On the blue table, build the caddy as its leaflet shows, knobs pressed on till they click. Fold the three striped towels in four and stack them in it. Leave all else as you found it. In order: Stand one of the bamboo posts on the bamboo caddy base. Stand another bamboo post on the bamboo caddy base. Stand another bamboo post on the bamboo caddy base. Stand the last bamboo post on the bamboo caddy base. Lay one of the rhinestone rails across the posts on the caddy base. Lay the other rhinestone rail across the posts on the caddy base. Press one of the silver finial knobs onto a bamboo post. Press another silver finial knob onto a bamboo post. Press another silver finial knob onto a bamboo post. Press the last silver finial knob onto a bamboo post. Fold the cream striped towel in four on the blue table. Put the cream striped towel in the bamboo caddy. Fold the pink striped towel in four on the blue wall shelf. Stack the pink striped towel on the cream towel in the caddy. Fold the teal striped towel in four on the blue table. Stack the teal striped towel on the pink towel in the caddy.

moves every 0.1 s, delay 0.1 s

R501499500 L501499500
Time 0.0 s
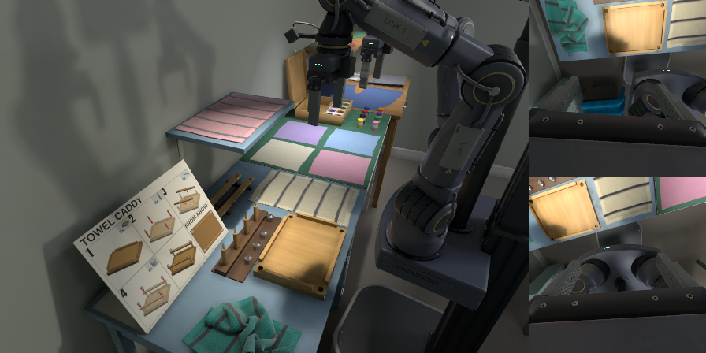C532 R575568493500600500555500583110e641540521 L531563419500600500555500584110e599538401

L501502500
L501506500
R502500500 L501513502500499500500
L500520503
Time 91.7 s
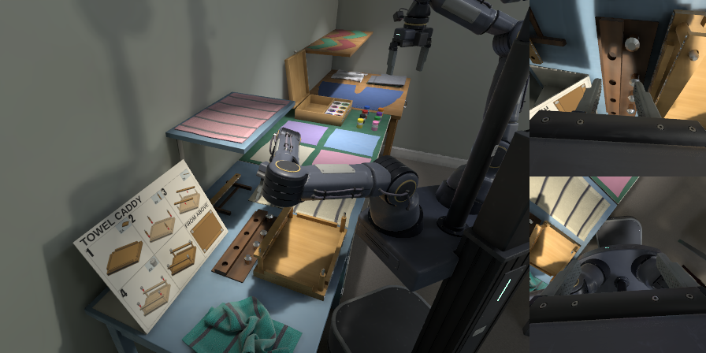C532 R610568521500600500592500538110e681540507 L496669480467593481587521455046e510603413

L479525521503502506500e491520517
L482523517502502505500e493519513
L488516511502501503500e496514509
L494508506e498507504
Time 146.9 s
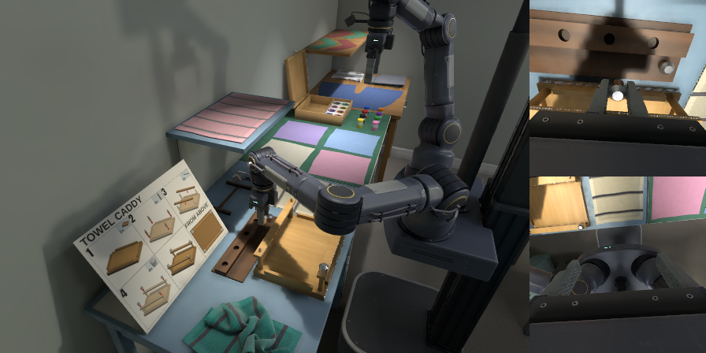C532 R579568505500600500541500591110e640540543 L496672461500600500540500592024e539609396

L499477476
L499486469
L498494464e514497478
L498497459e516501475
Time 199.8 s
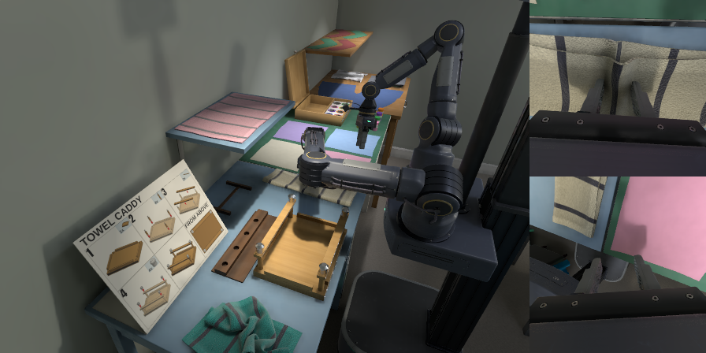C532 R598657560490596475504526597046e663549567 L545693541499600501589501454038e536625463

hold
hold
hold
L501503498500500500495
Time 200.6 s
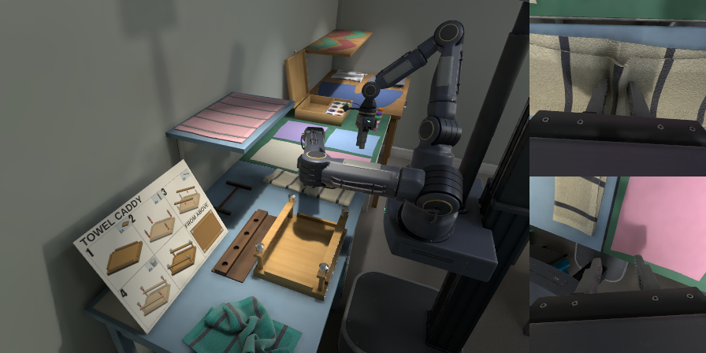C532 R598657560490596474504526597046e663549567 L545693541499600500589501454028e536624464

hold
hold
hold
L501504499499500499495
hold
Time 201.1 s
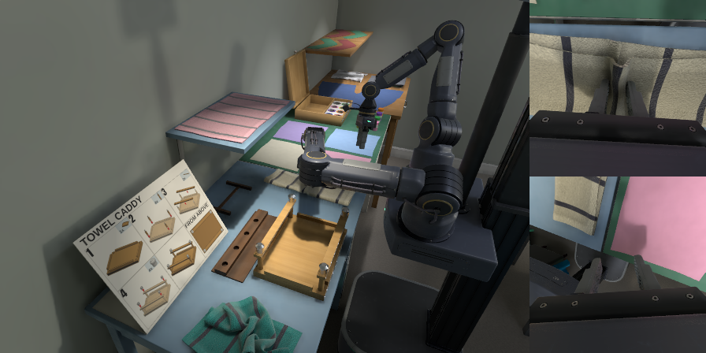C532 R598657560490596475504526597046e663549567 L545693541499600500589501454024e536624464

L501504499500500500500
hold
L501504498500500500495
hold
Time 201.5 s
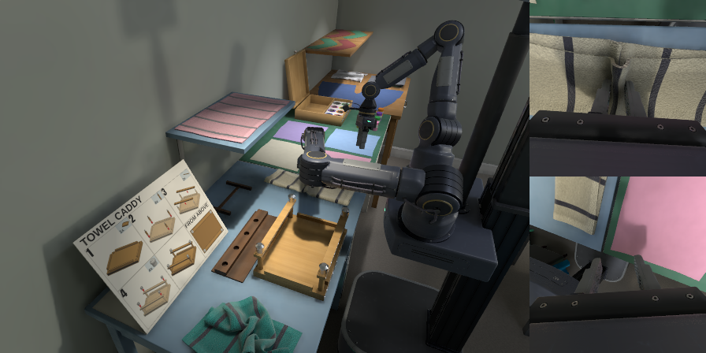C532 R598657560490596475504526597046e663549567 L545693541499600500589500454020e536624464

hold
hold
L500504499500500500494
hold
L501504498
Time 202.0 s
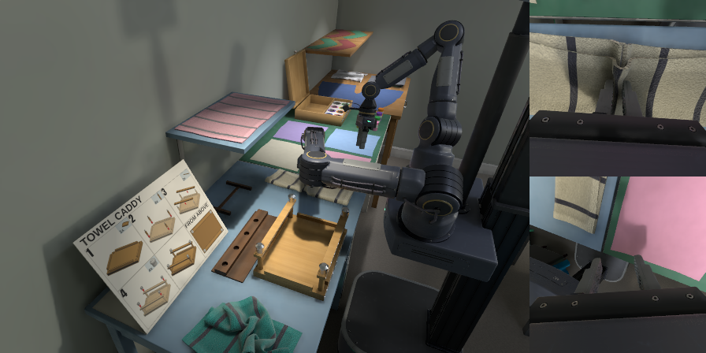C532 R598657560490596475504526597046e663549567 L544693541499600500589501454012e536624464

hold
L501504498500500500495
hold
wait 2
L501504498499500499495
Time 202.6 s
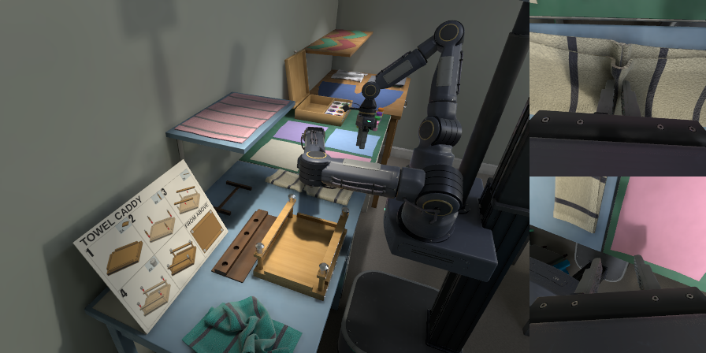C532 R598657560490596474504526597046e663549567 L545693541499600500589501454010e536624464

hold
L501504499500500500500
hold
hold
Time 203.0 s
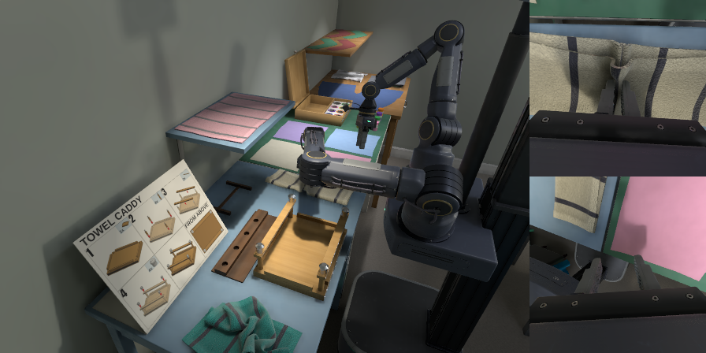C532 R598657560490596475504526597046e663549567 L544693541500600500589500454009e536624464

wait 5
L501501498
L501498498
L501493499
L501487499
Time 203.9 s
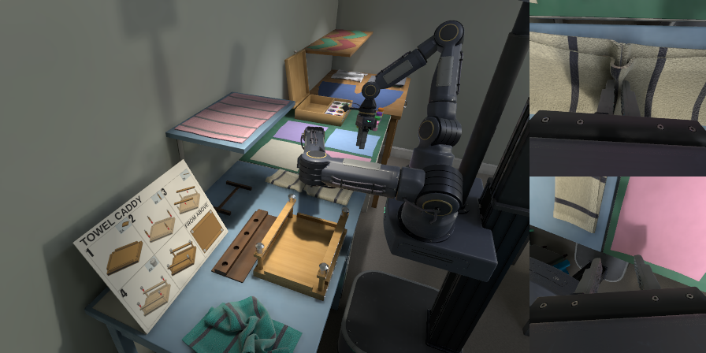C532 R598657560490596474504526596046e663549567 L545692541500600500589500454009e536624464

L501482499
L500479499e499493499
L500478499
L501479499
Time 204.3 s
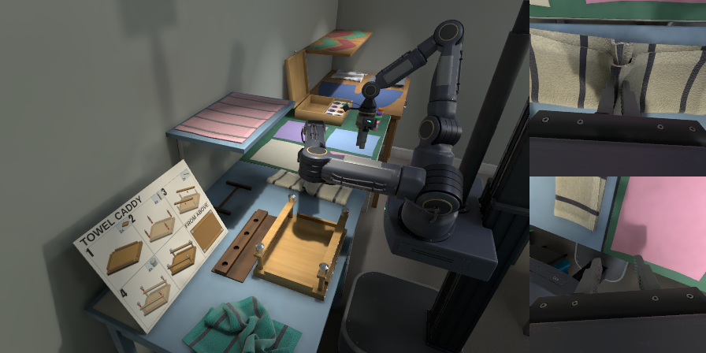C532 R598656560490596475504526597046e663549567 L545684541500600500589500454009e536621463

L501477499
L501475499
L501472499
L502469498e501488499
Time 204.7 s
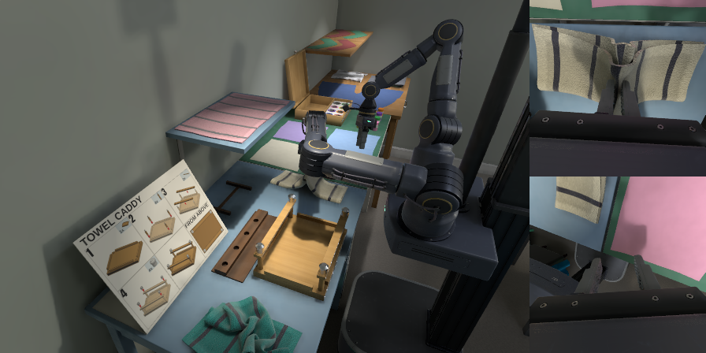C532 R598657560490596474504526597046e662549568 L545674541500600500589500454009e536615463

L503466498
L503464498
L503463498
L503463498e504482501
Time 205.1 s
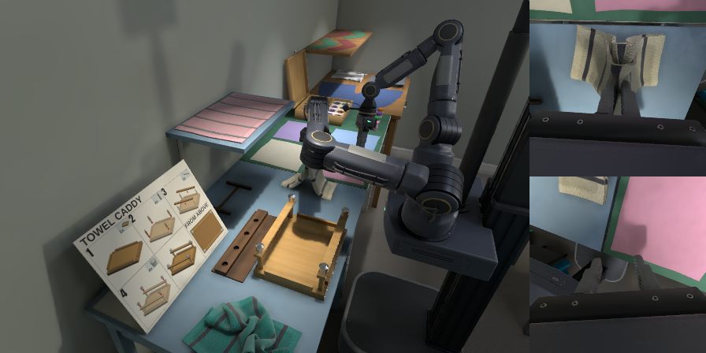C532 R598657560490596474504526597046e662549567 L546660540499600500589500454009e537608463

L503466498e504486502
L503469498
L502473498e505481500
L502477498e506479500
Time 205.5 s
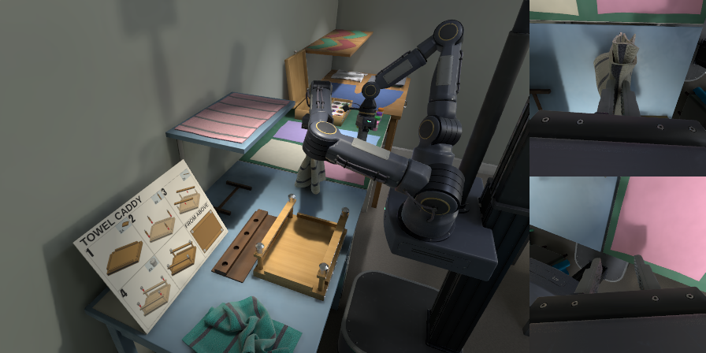C532 R598657560490596474504526596046e662549567 L547646540500600500589500454009e539601463

L502484498e505485500
L501489498
L501494499
hold
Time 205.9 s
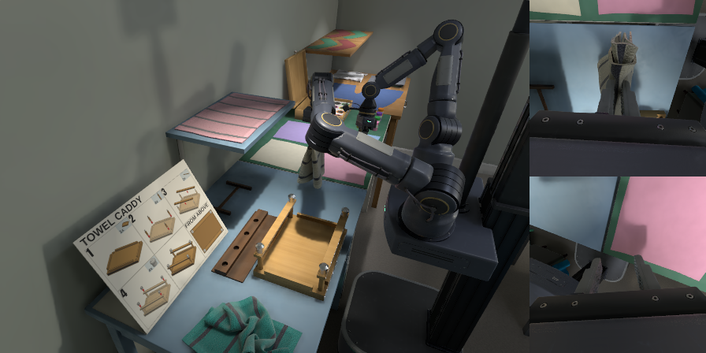C532 R598657560490596474504526596046e662549567 L547640539500600500589500454009e540594463

hold
hold
hold
hold
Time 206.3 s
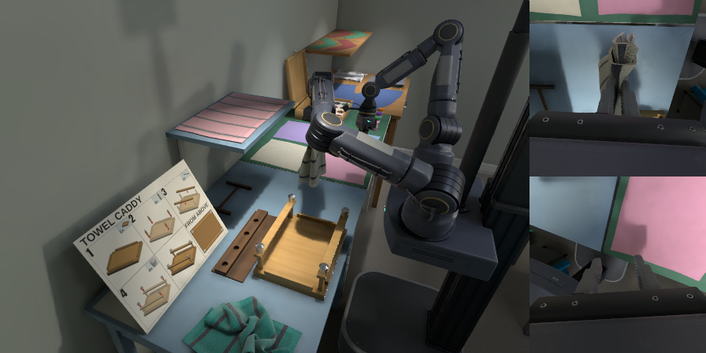C532 R598657560490596475504526597046e662549567 L547640540500600500589500454009e541594463

hold
hold
hold
hold
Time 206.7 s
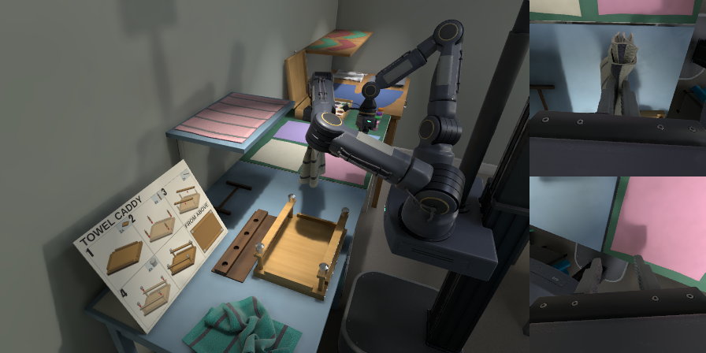C532 R598657560490596474504526597046e662549567 L547640540500600500589500454009e541594463

hold
hold
hold
hold
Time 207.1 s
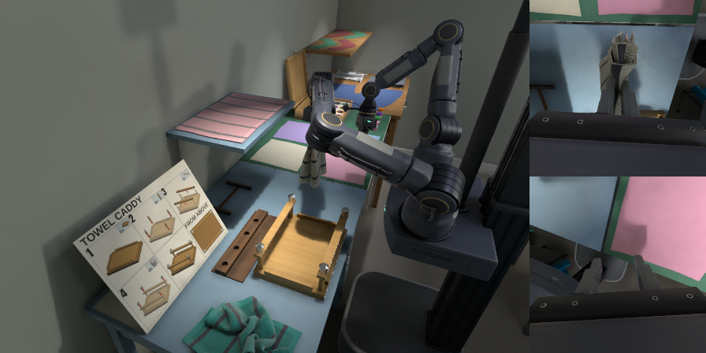C532 R598657560490596474504526597046e662549567 L547640540500600500589500454009e541594463

hold
hold
hold
hold
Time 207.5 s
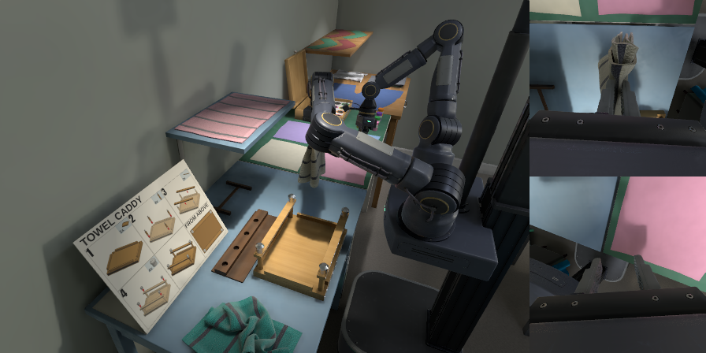C532 R598657560490596474504526597046e662549567 L547640540500600500589500454009e541594463

hold
hold
hold
hold
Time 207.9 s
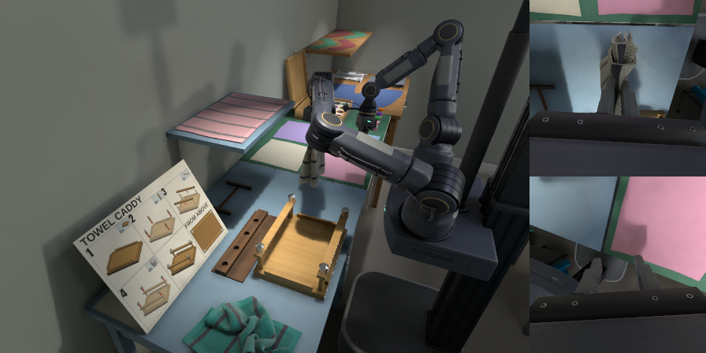C532 R598657560490596474504526597046e662549567 L547640540500600500589500454009e541594463

hold
hold
hold
hold
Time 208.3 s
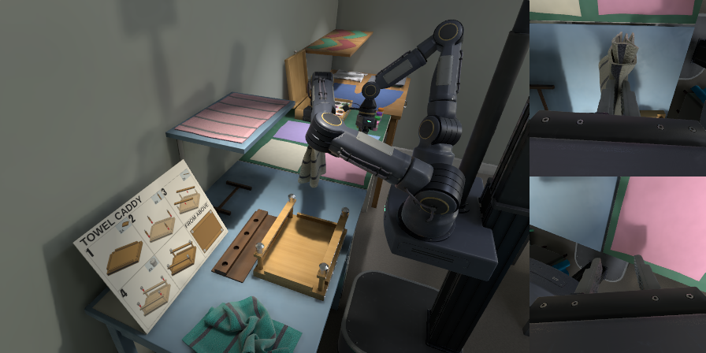C532 R598657560490596474504526597046e662549567 L547640540500600500589500454009e541594463

hold
hold
hold
hold
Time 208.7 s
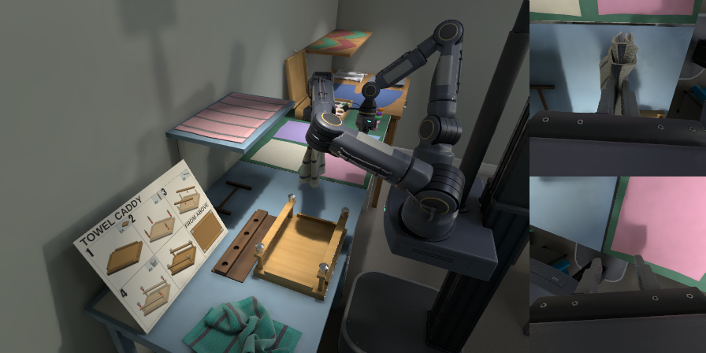C532 R598657560490596474504526597046e662549567 L547640540500600500589500454009e541594463

hold
hold
hold
hold
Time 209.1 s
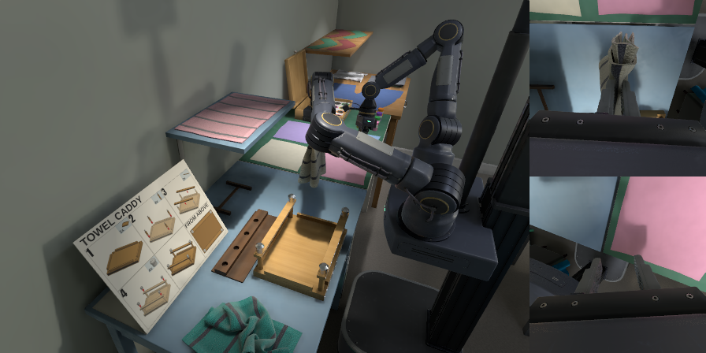C532 R598657560490596475504526597046e662549567 L547640540500600500589500454009e541594463

hold
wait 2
L501499498500499500500
L501499496500497500500
L501499494500495500500
